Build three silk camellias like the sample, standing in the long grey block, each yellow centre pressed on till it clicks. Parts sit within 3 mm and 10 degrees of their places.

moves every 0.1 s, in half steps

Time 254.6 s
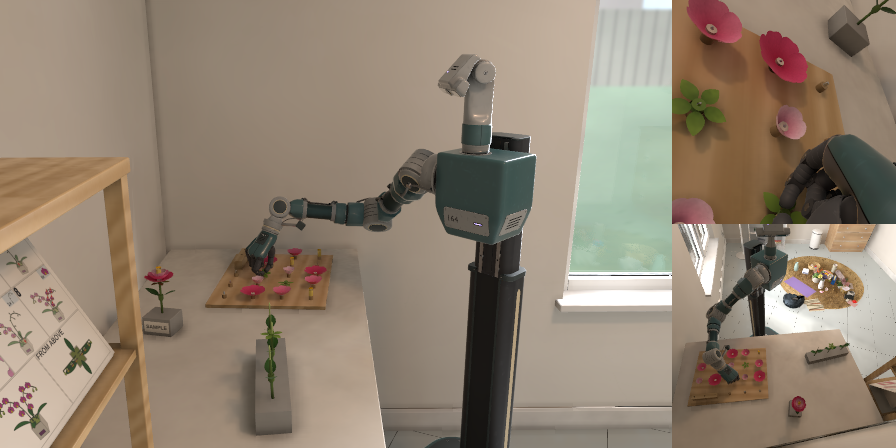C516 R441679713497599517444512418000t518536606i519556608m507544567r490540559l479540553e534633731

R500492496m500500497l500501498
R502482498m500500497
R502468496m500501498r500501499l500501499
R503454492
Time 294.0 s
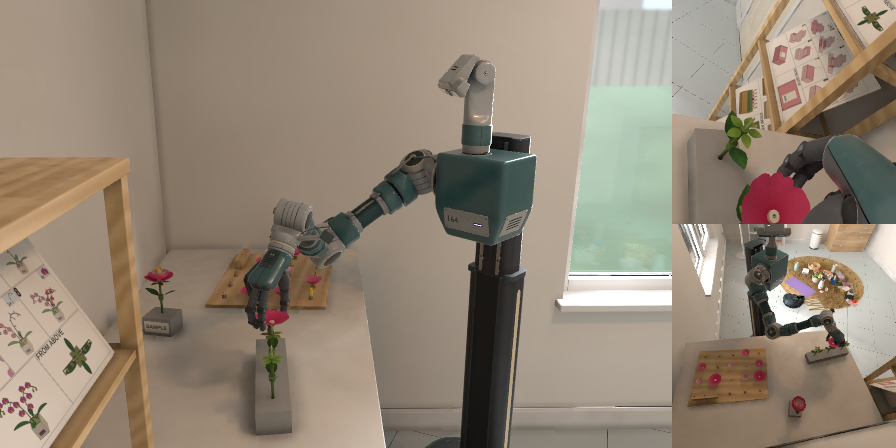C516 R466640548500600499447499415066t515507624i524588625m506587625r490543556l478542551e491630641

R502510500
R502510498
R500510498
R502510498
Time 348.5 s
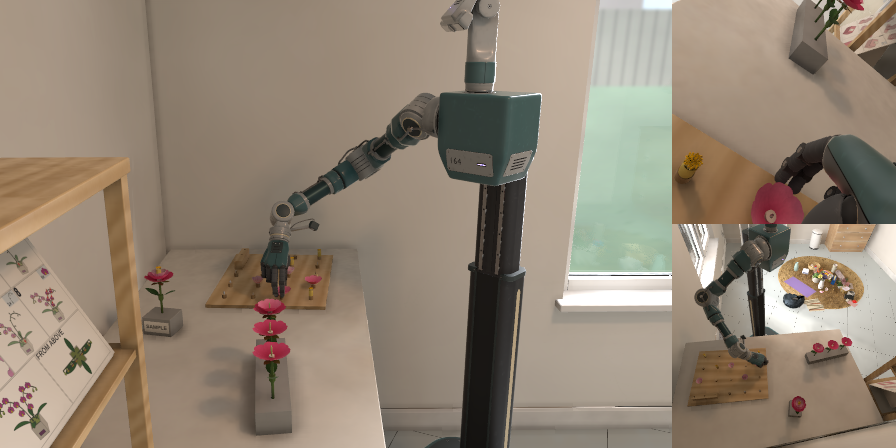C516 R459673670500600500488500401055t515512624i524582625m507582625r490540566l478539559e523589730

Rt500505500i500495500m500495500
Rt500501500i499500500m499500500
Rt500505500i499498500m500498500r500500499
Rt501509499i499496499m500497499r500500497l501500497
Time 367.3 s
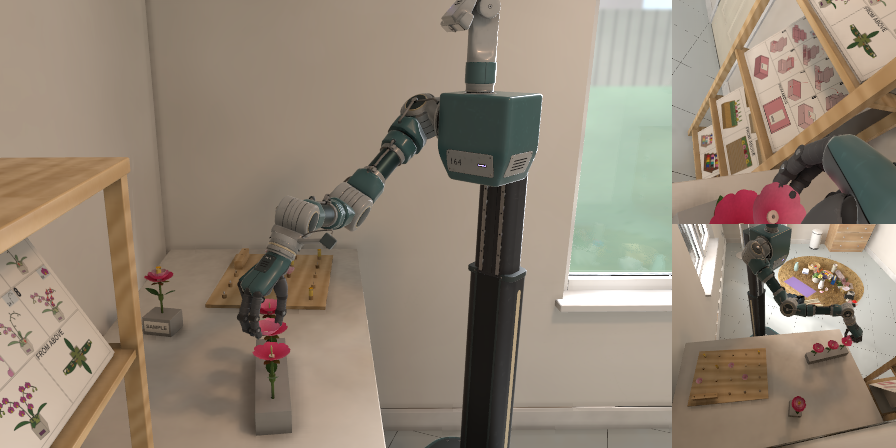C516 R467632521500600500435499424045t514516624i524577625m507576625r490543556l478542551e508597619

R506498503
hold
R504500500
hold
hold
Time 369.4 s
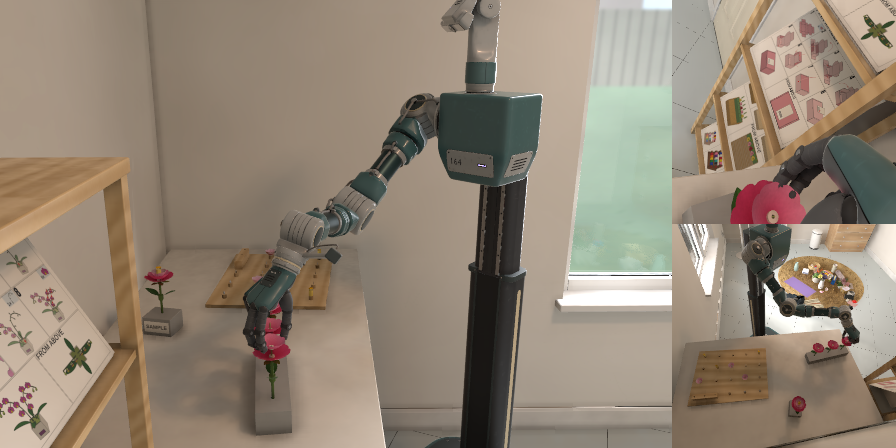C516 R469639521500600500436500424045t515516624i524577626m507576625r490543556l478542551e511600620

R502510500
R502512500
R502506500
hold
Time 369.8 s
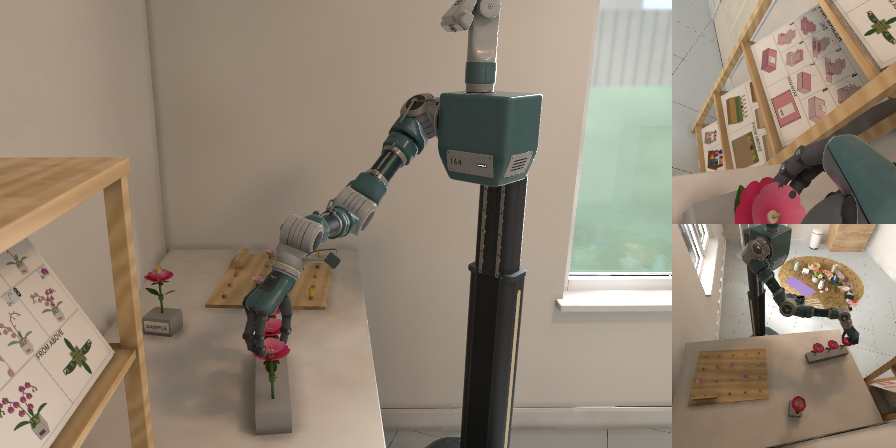C516 R469641521500600500436500424045t515516624i524577626m507576625r490543556l478542551e511600620

hold
Rt500508499
Rt500504500i500498500m500498500
R504500500t500499500i500501500m500501500
hold
Rt500499500i500502500m500502500
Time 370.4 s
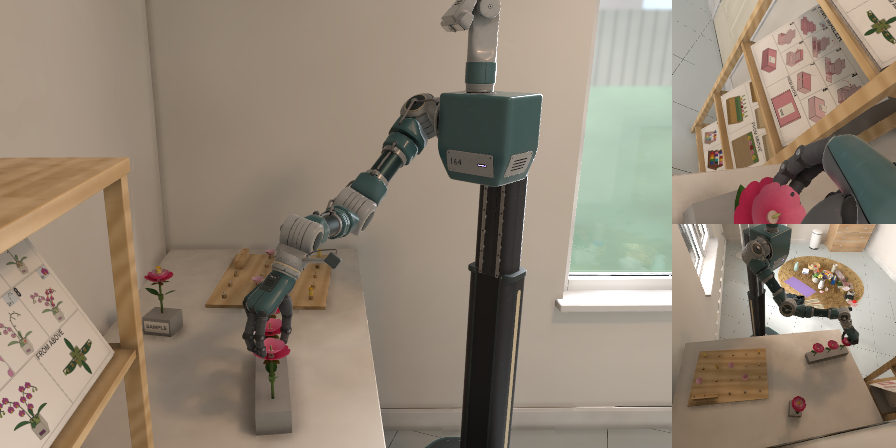C516 R469642521500600500436499424048t515515624i524578626m507577626r490543556l478542551e511600620

Rt500498500i500502500m500502500
Rt500496500i500504500m500504500
Rt500495500i500504500m500505500r500499502l500500502
Rt500497500r500498506l500499504
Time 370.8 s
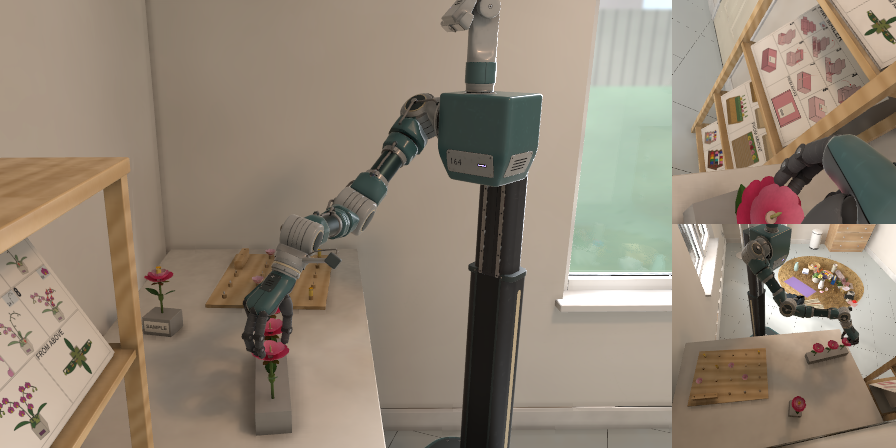C516 R469642521500600500436500424055t515511624i524582626m507581626r490543556l478542551e511600620

Rt500499500r500498504l501497504
Rr500497504l501498505
R504486502r500498504l500500503
R503466506l500500503
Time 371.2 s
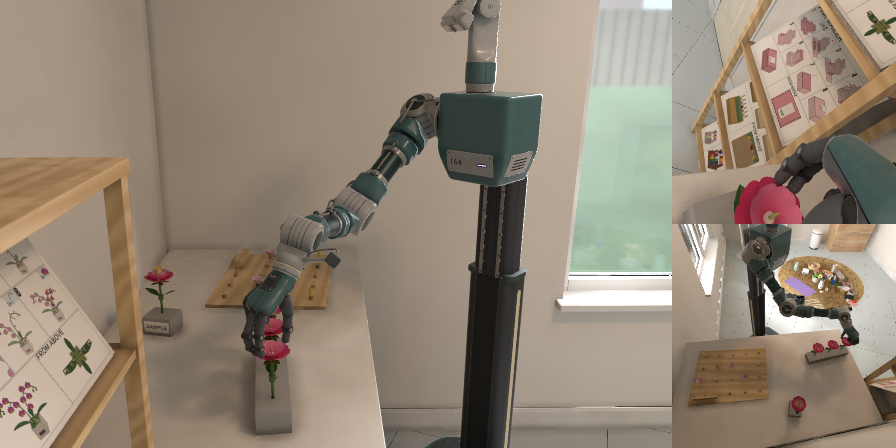C516 R469641521500600500436500424057t515510624i524583626m507583626r490539562l478539557e511600620

R501464532
R499478572500498500500r500501502
R499492602l501500501e471536594
R500498612500496500500e470530606
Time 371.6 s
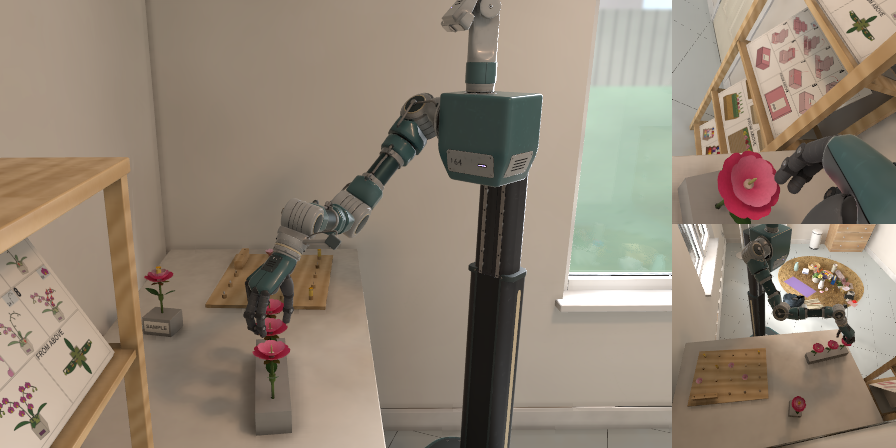C516 R469635535499600499436499423058t515510624i524583626m507583626r490540565l478539559e507605633

R500502612502494498500
R500502612502494498500r500500501
R500500610
R500500612502496500500
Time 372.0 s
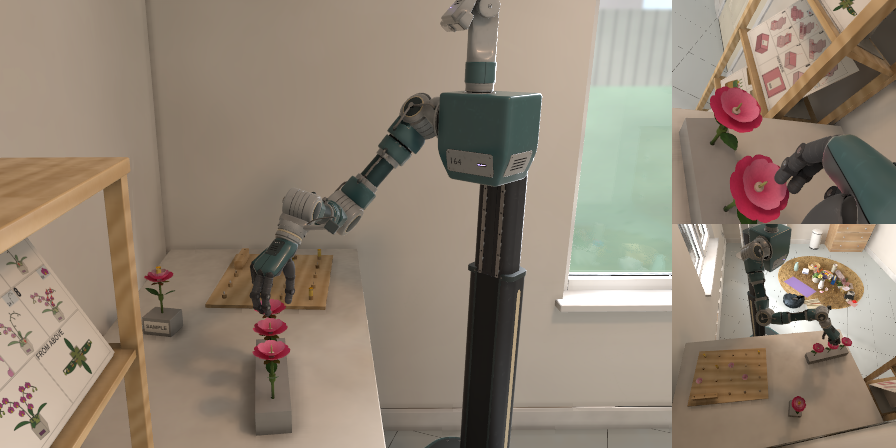C516 R468636559500600499438499421058t515510624i524583626m507583626r490540566l479539559e504611656

R500502612502494500500
R500502612500494498500
R500504610500494498500
R500506610502494500500
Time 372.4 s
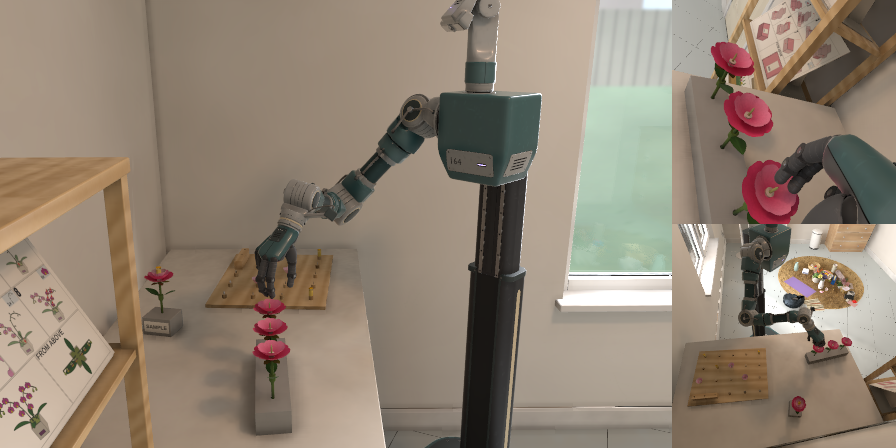C516 R467636584500600499442499419058t515510624i524583626m507583626r490540566l479539559e504610681

R500510608502494500500
R498512608500494498500
R498516608500494498500
R498520608502494500500
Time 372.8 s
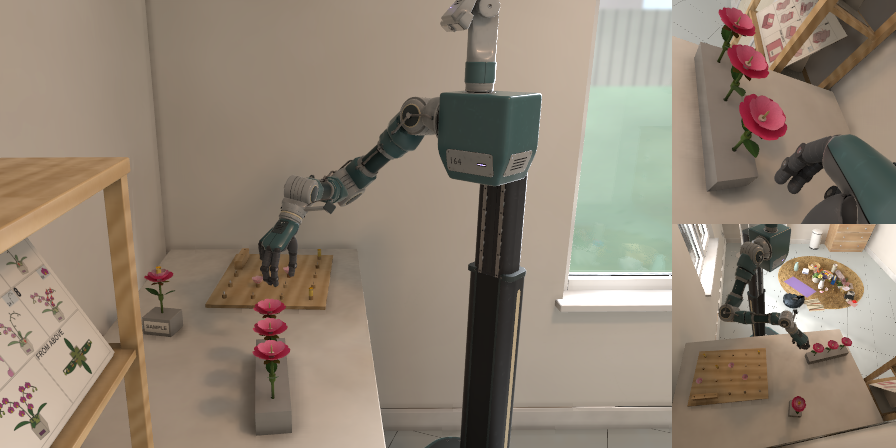C516 R466639608500600499445499416058t515510624i524583626m507583626r490540566l479539559e508602705

R500522606502494500500
R501522604500494498500
R501522604500494498500e533430581
R498522606500494500500e540438570
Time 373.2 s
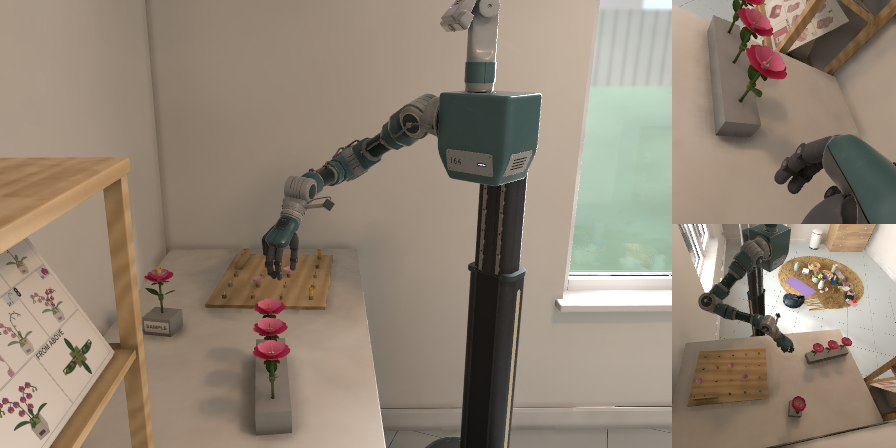C516 R465644632500600499449500414058t515510624i524583626m507583626r490540566l479539559e514587726

R498524606500494500500e547448560
R498524606502494500500e548460549
R498524606502494500500
R498524606e559492531
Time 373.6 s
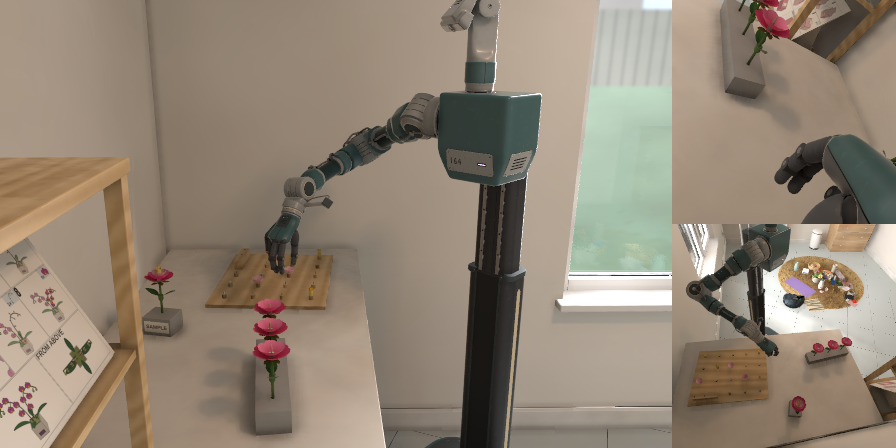C516 R464649655500600499453499412058t515510624i524583626m507583626r490540566l479539559e525578737

R496524606500496500500e566514520
R496524608502494500500e570536508
R498524606502494500500e558532503
R496524606500494500500
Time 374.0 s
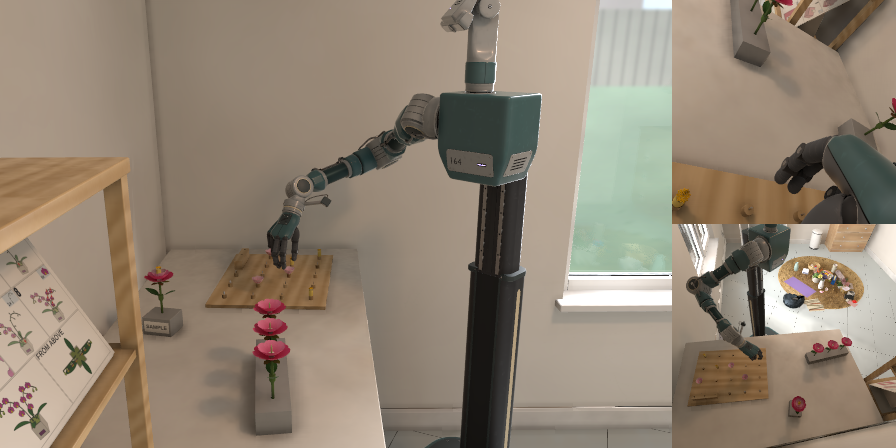C516 R463654680500600499456499410058t515510624i524583626m507583626r490540566l479539559e540583740

R496522606
R494522606502496500500
R495524604
R495528598502496500500
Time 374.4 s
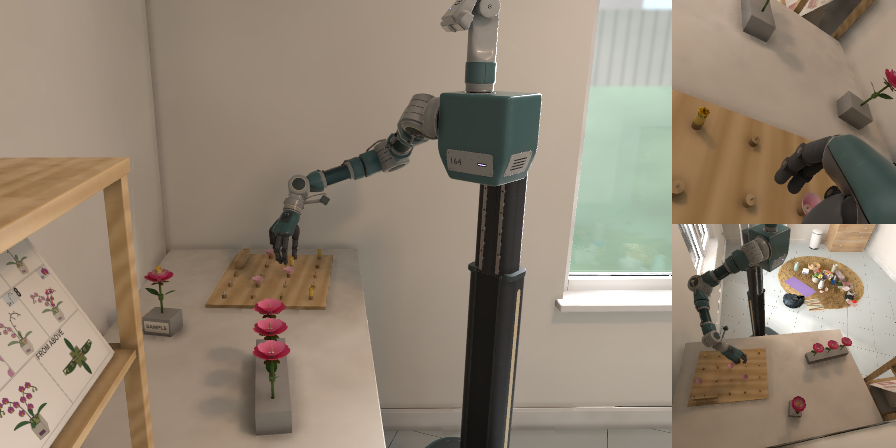C516 R462659703500600499458500409058t515510624i524583626m507583626r490540566l479539559e545586740

R498532572
R498536540
R501528514
hold
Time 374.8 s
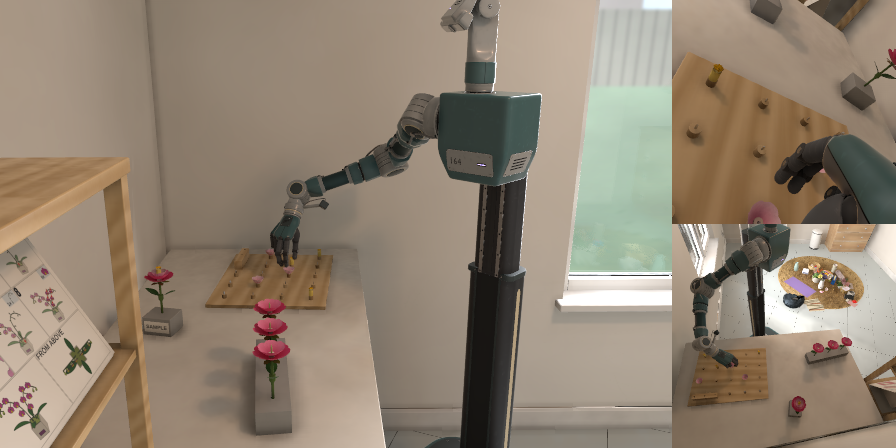C516 R462667714501600499460500408058t515510624i524583626m507583626r490540566l479539559e544589738

R500500498
hold
R500500498
hold
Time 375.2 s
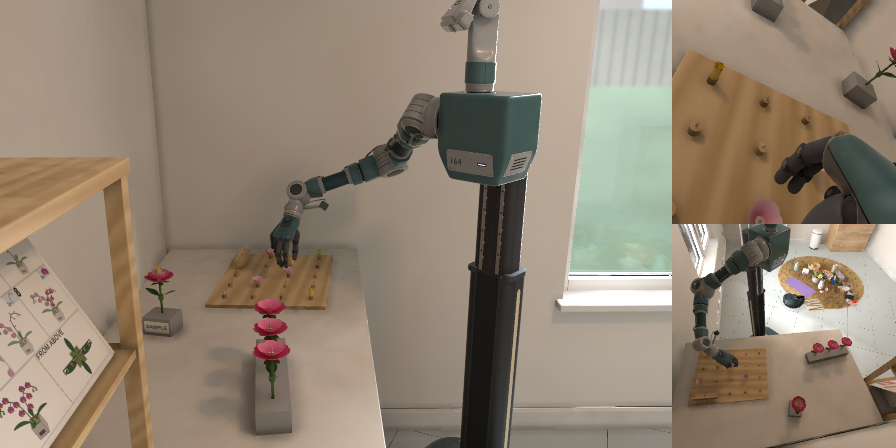C516 R462667714500600500460500408058t515510624i524583626m507583626r490540566l479539559e544589738

hold
R498498496
hold
R498500496
hold
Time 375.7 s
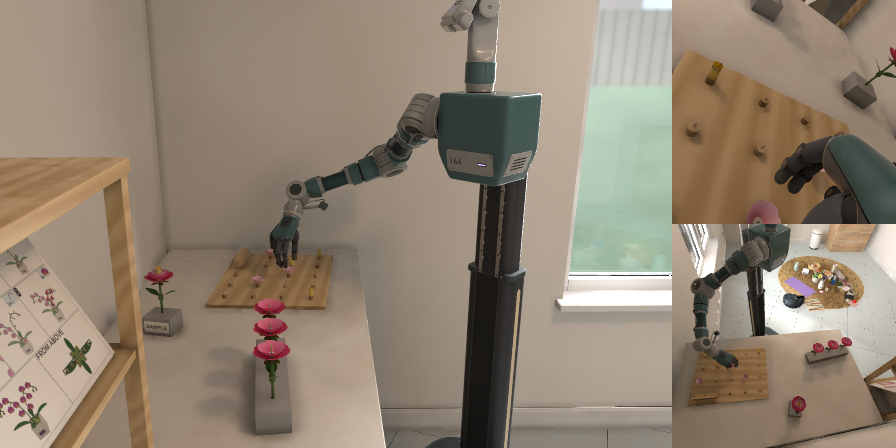C516 R461667714500600500460500408058t515510624i524583626m507583626r490540566l479539559e544589738

hold
R504504500t500502500i499498500m500497500
R504510500500500502500t500505500i499495500m500495500
R504512500t500505500m500494500
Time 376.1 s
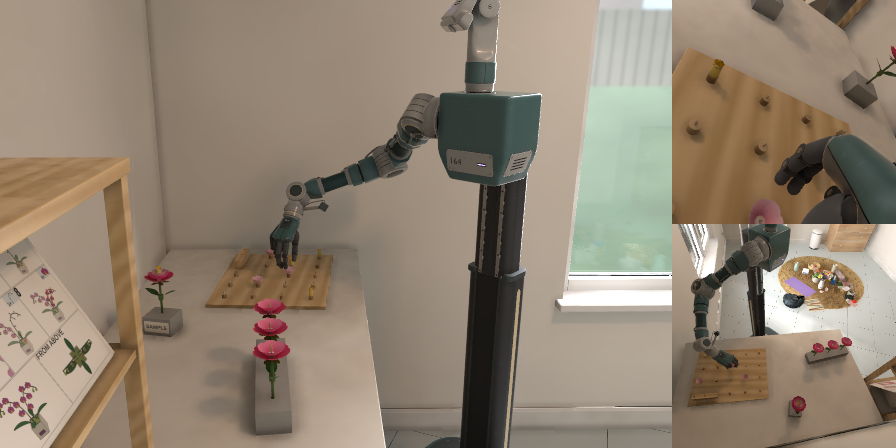C516 R462668714500600500460500408054t515512624i523581626m507581626r490540566l479539559e544590737

R502512498t500505500i500495500e492502495
R500512498t500502500i500498500
R500512498t500507499i500496499m499496499r500501498l500500499
R502514498t500501500i500499500m500499500r500501500l500499500
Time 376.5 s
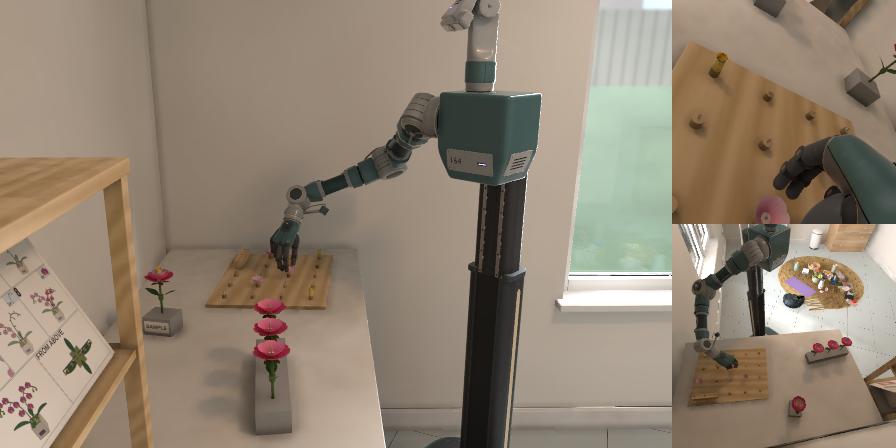C516 R462671714500600500460500408044t515517624i523576626m507576625r490540566l479539559e543591737

R502512498
R500506498r500500501l500500501
Rm500501500
hold
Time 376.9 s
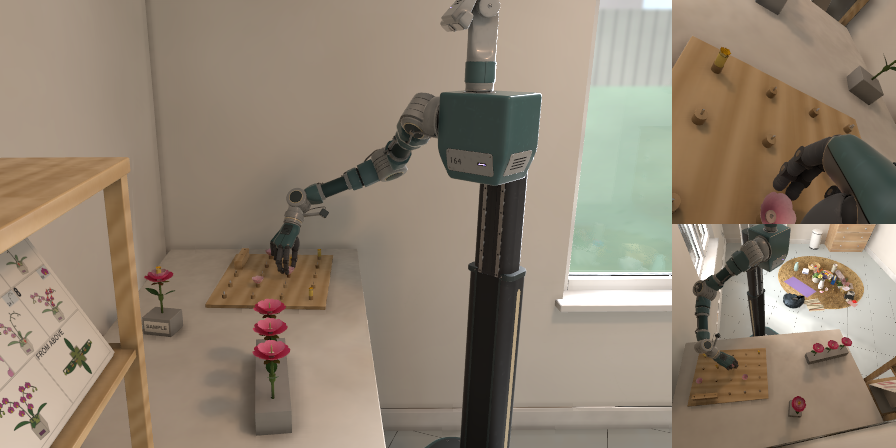C516 R462673714500600500460500408044t515517624i523576626m507576625r490541566l479539560e543592736

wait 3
R502498500
hold
R502498498
hold
hold
Rt500503500i500496500m500497500
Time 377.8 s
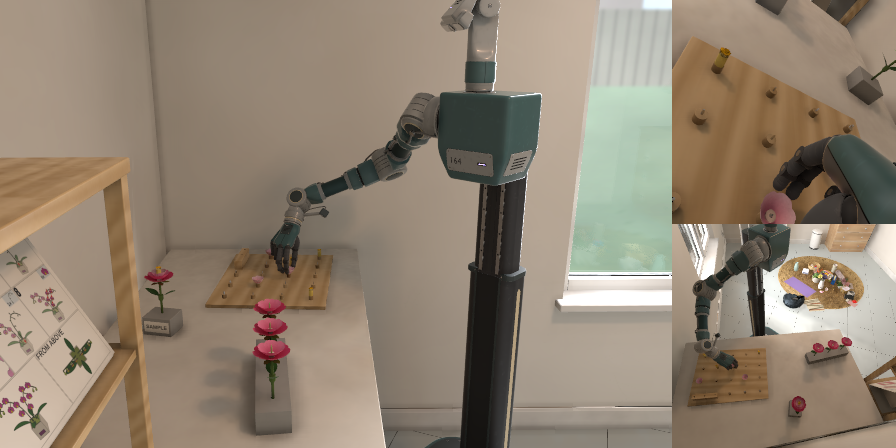C516 R462673714500600500460500408044t515517624i523576626m507576625r490541566l479539560e543592736

Rt500505500i500494500m500495500
Rt500505500i500494500m500495500
Rt500504500i500495500m500495500
Rt500504500m500496500
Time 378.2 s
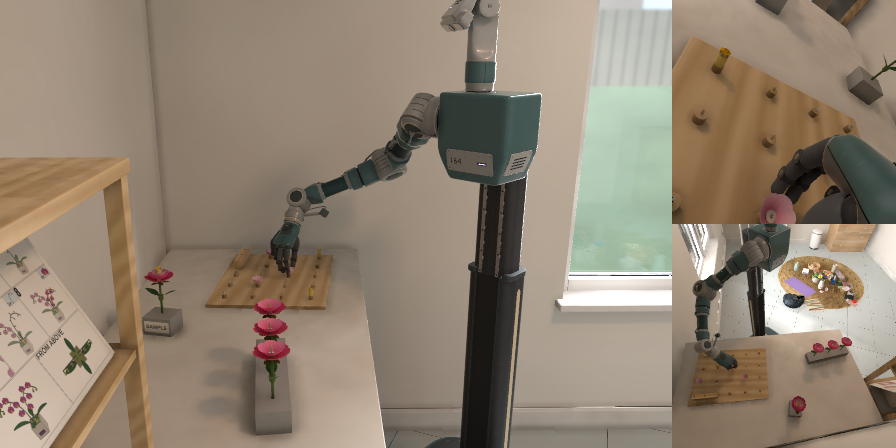C516 R462673714500600500460500408033t515522624i523570626m507571626r490541566l479539560e543592736

Rt500501499m500499499
Rt500506499i500496499m500498499r500500498l500500498
Rt500508498i500495498m500497498r500500497l501500497
Rm500497499
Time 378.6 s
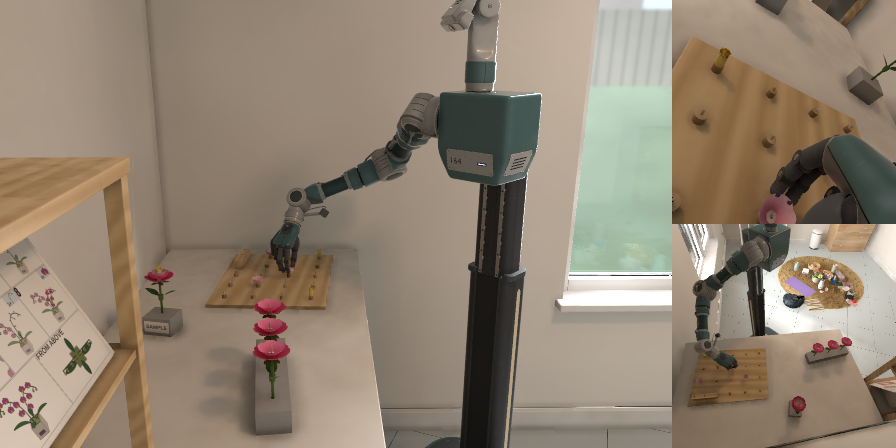C516 R462673714500600500460500408030t515523624i524568625m507569625r490541564l479539558e543592736

Rt501507499i499496499m500497499r500500497l501501497
Rt501505499m500498500r500500497
Rl500500498
Ri500497500r500500497l500500498
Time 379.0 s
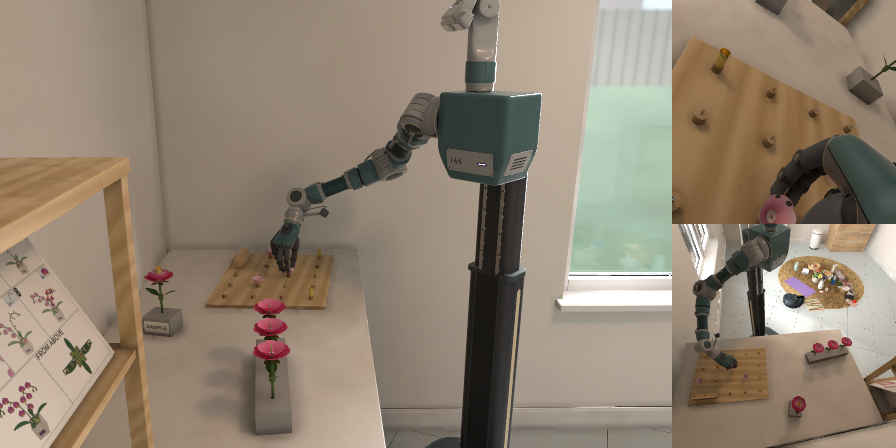C516 R462673714500600500460500408029t515524624i523568625m507569625r490541561l479540555e543592736

R502498498
R502488498
R502476496i499496499r499501499l500501499
R501460492t500504500m500497499
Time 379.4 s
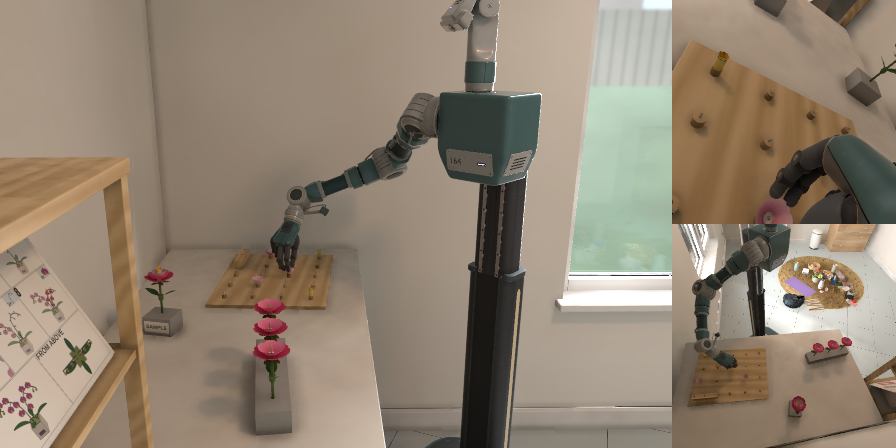C516 R462670714500600500460500408024t516528623i524567625m507568625r490541559l479540553e544590737

R504452482i500497499
R505458448t499497501i501503501m500501501r500500501l500500501
R503478450r500499507l501498506
hold
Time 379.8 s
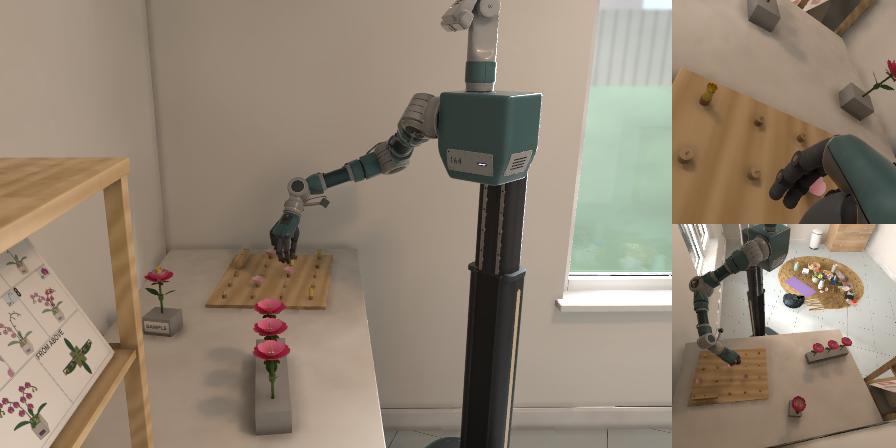C516 R462662707499600500460500408025t515527624i524567625m507567625r490541561l478540555e545587739

R500500496i500501500l500499504
Rr500500502l500500502
hold
hold
hold
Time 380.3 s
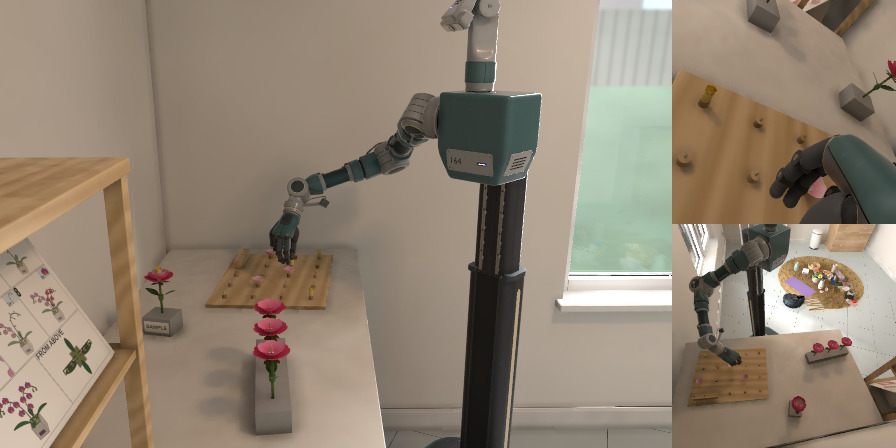C516 R462662707500600500460500409027t515526624i524568625m507568625r490540566l479539560e545587739

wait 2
R502500500t500499500i500501500m500501500
R501508514t500494500i500506500m500506500
R500516526t500492500i500508500m500508500
R499520532t500493500i500507500
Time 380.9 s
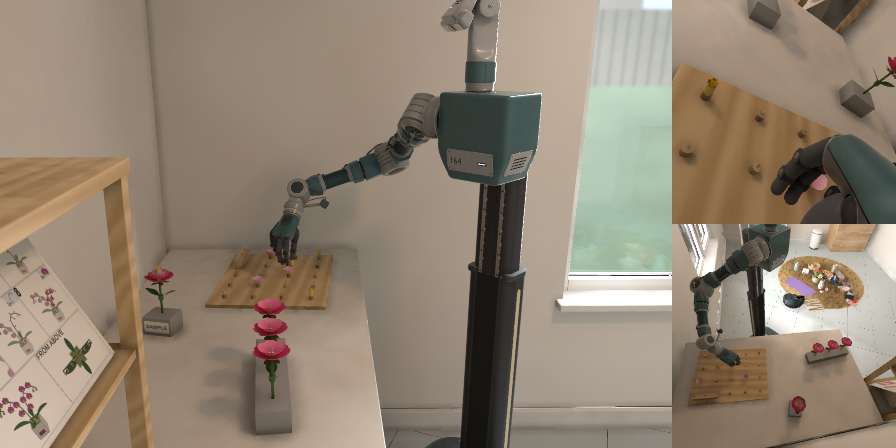C516 R462664710499600500460500408036t515521624i524573625m507573625r490540566l479539560e545588738

R499518530
R501510516
R502502504
hold
hold
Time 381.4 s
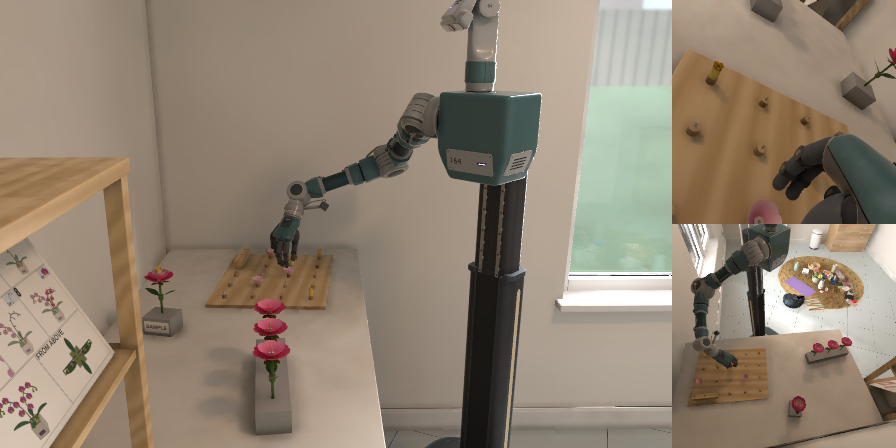C516 R462667714500600500460500408043t515518624i524576625m507576625r490540566l479539560e544589738

hold
hold
hold
R502500498
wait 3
R500514498
R500528500502500498500
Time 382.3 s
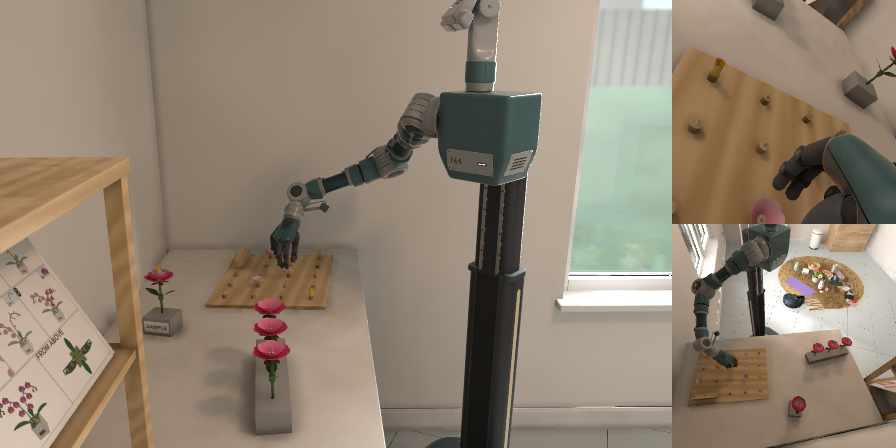C516 R462669714500600500460500409043t515518624i524576625m507576625r490540566l479539560e544590737

R500528500
R500520498
R502510496
R502502498
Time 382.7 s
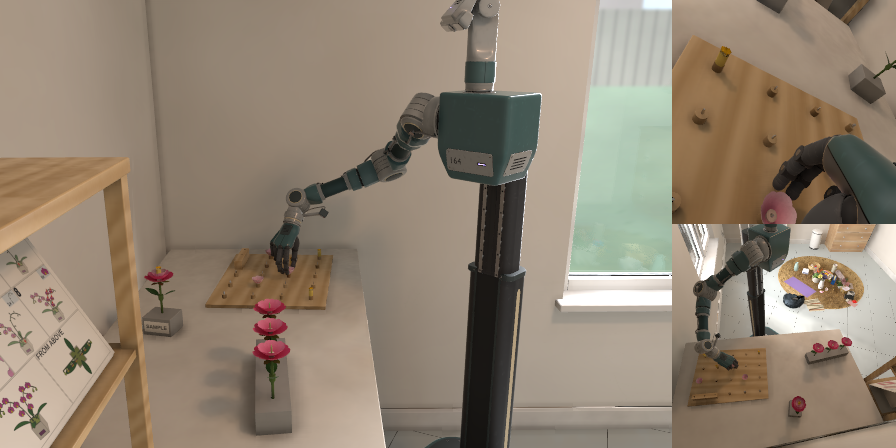C516 R462673714501600501460501408043t515518624i524576625m507576625r490540566l479539560e543592735

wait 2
Rt500503500i500497500m500497500
Rt500505500i500495500m500495500
Rt500505500i500495500m500495500
Rt500504500i500495500m500495500
